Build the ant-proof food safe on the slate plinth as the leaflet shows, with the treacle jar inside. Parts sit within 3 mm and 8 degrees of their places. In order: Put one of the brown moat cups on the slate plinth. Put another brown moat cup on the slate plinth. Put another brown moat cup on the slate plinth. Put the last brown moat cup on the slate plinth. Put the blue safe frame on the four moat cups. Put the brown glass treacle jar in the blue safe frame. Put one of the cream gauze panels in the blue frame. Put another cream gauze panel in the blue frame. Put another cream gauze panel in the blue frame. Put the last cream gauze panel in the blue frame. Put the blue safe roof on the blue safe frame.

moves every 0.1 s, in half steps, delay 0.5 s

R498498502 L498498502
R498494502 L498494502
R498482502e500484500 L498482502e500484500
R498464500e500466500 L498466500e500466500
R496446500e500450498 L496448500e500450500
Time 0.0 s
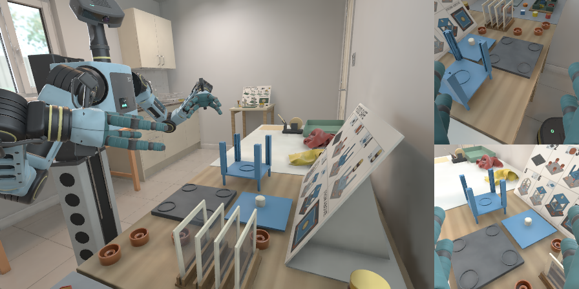C515 R461520364577526558559503420112t519434631i519566631m481566631r481434631e375549377 L484524483502539408400506501112t519566631i519434631m481434631r481566631e428547563

R496436500e502444496 L496436500e504442500
R498434502e502442496 L498436502e504442500
R498438502e502442498 L498438502e504442500
R498440502e500444498 L498440502e502444500
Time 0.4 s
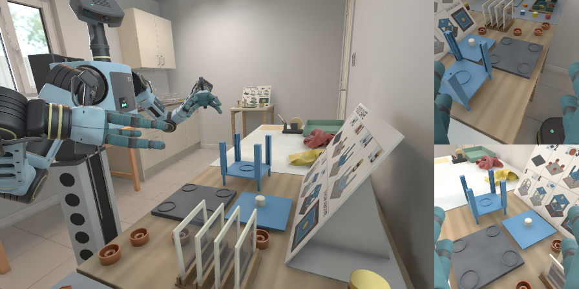C515 R462519364577526558559503420112t519434631i519566631m481566631r481434631e375548377 L484523483502539408400505501112t519566631i519434631m481434631r481566631e428547563

R498444502e500446500 L498444502e500446500
R498446500e500446500 L498446502e498446500
R498454500e498448506 L498454500e494448500
R498468500e499458508 L498468500e492460501
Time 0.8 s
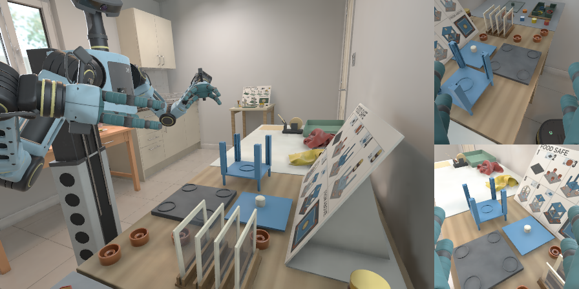C515 R461509364577526558559503420112t519434631i519566631m481566631r481434631e375540376 L484513483502539408400505501112t519566631i519434631m481434631r481566631e429538563

hold
hold
hold
hold
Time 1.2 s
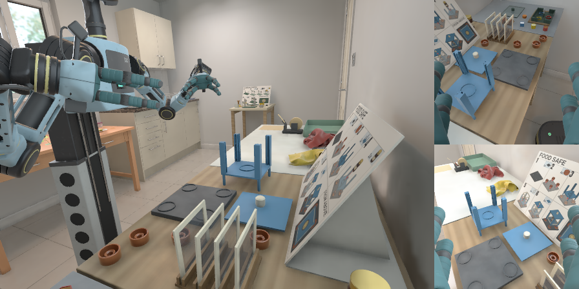C515 R461500364577526558559503420112t519434631i519566631m481566631r481434631e375531376 L484504483502539408400505501112t519566631i519434631m481434631r481566631e429529563

R496508502498502504500t500507500i500493500m500493500r500507500 L496506506502498500500
R492522503497506510500t500512500i500488500m500488500r500512500 L497516510504496502500
R490546505493512518500t500511500i500489500m500489500r500511500 L497532516506492504500
R486568505490516527500t500511499i500489499m500489499r500511499 L497546522508488505500
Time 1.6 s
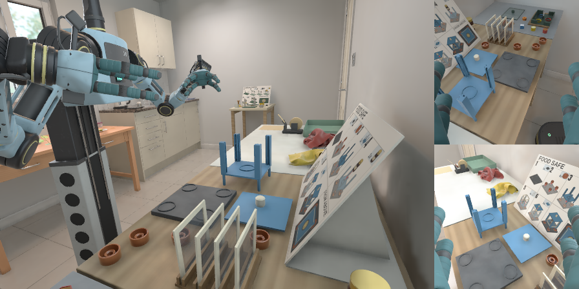C515 R462497364577526558559503419112t519434631i519566631m481566631r481434631e375526377 L484501483502539408400505501112t519566631i519434631m481434631r481566631e428524563

R486584505486520535500t500511500i500489500m500489500r500511500 L496564530512482507500
R484596503486522539500t500506500i500494500m500494500r500506500 L496576536515480509500
R484600503485524541500t500507501i500490501m500490501r500510501 L496586538519478509500
R484602503485524543500t500503500i500496500m500496500r500504500 L497590540519476511500e441502520
R484604503485524543500t500503500i500496500m500496500r500504500 L497592540519476511500e443502518
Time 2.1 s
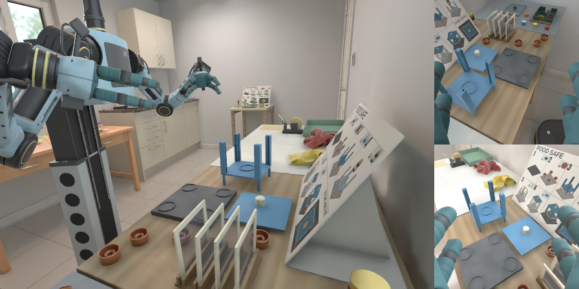C515 R461502364578532554556505417092t519446631i519555632m481555632r481445632e373526379 L484505484504541409400504498112t519566631i519434631m481434631r481566631e426524564

R484606503485524543500t500512498i500482498m500482498r500518498 L497592542519476511500e445500516
R484606503485524543500t500504500i500494500m500494500r500506500 L497594540521476511500e449498515
R484606503485524543500t500497500i500504500m500504500r500496500 L497594540521474511500e453498511
R484606503485524543500i500509500m500509500r500491500 L497592540521476511500e456498509
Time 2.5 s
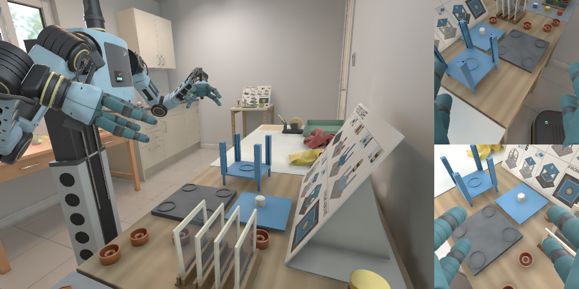C515 R459518364575552541543509410072t519456632i519544632m481544632r481456632e366525384 L484517490511549413401500487112t519566631i519434631m481434631r481566631e418525568

R486608503485524543500 L498588538519476511500
R486610503485524543500 L498578534517480509500
R488610503485524541500 L498566528514482507500
R488608503484524539500 L497550522510486505500
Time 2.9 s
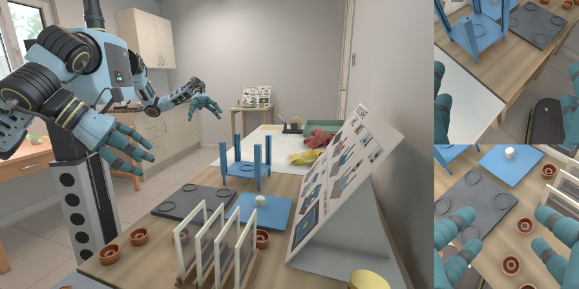C515 R456536364564572527528510405055t519463631i519534631m481534631r481466631e360522387 L484533496520558421404496473112t519566631i519434631m481434631r481566631e408525570

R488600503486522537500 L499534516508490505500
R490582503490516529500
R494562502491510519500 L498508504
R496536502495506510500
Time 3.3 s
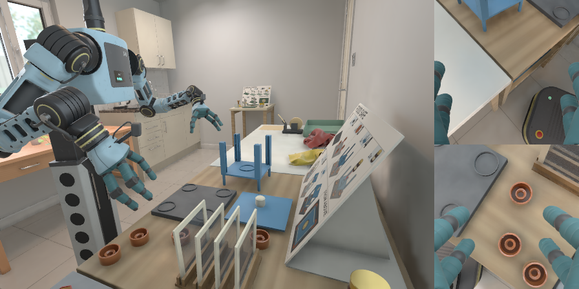C515 R454555364547587513513507401069t519457631i519542631m481542631r481458631e359521387 L484547503526567430408494460112t519566631i519434631m481434631r481566631e402525571

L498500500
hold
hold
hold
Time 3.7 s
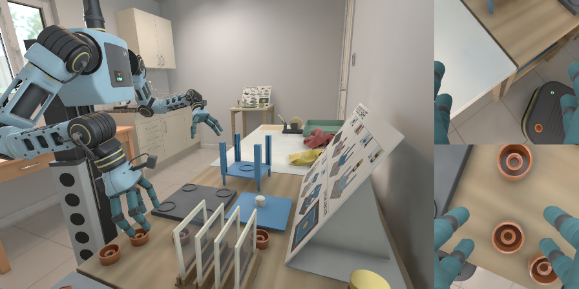C515 R452571364531595502501501400069t519457631i519542631m481542631r481458631e362523386 L484553505527570434411493455112t519566631i519434631m481434631r481566631e400524572

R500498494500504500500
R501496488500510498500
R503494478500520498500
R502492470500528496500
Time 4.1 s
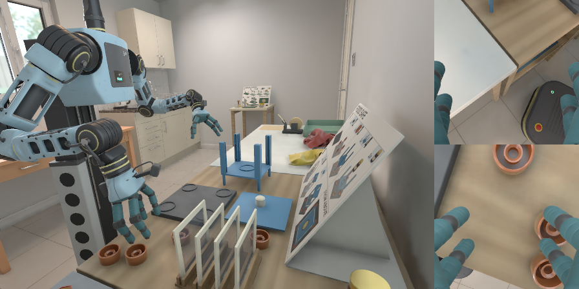C515 R452574364528596499499500400069t519457631i519542631m481542631r481458631e363524386 L484553505527571435411493455112t519566631i519434631m481434631r481566631e399524572

R504490462500538496500
R505488456500542496500
R507490453498546496500
R507494453498546496500
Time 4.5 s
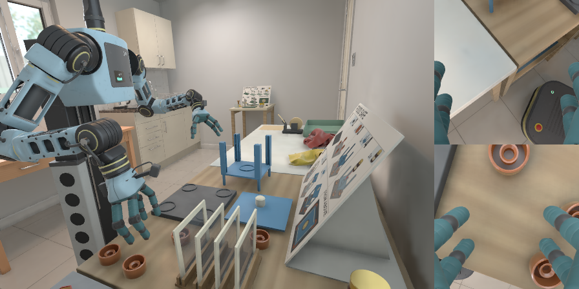C515 R452574363528596499496500400069t519457631i519542631m481542631r481458631e364524386 L484553505527571435411493455112t519566631i519434631m481434631r481566631e400524572

R505498456498542496500e520514507
R506502462498536496500
R504508474498526496500
R501514484498516498500
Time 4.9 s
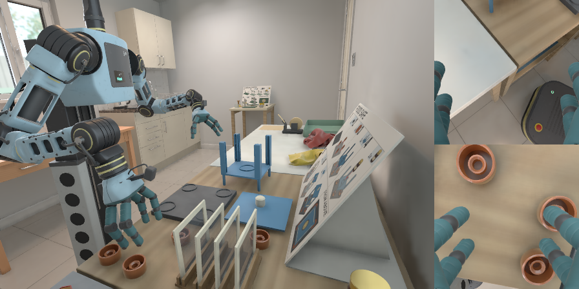C515 R453572357529595493476500403069t519457631i519542631m481542631r481458631e366526388 L484553505527571435411493455112t519566631i519434631m481434631r481566631e400524572

R499512492
hold
hold
hold
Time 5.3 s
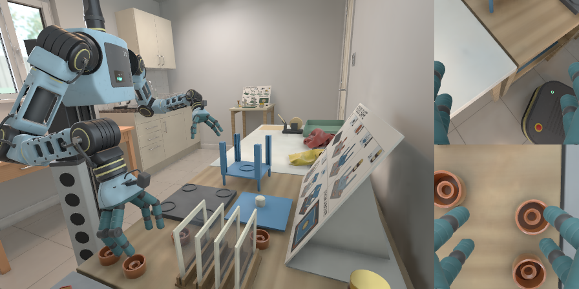C515 R454572350528595485454500411069t519457631i519542631m481542631r481458631e369529389 L484553505527571435411493455112t519566631i519434631m481434631r481566631e400524572

hold
R501494490
R505488480
R508486463
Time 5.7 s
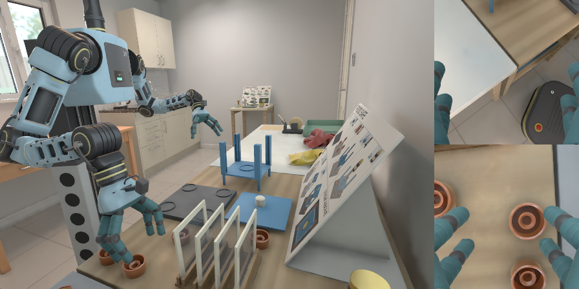C515 R454574348528595483450500414069t519457631i519542631m481542631r481458631e371530390 L484553505527571435411493455112t519566631i519434631m481434631r481566631e400524572

R509488455
R507500459
R504510474
R501512488
hold
